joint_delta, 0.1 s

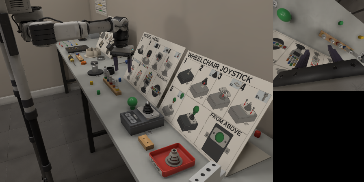R joints 100 96 -91 114 96 -87 -19, 569 -309 135, 0 1 -100, -54 84 1, 62. Torso joints 654. Base. Camera 7 -1273 541, 50 75 -43, 82 -57 -4

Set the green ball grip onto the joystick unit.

R541497498434499494343500 T499 B500500500
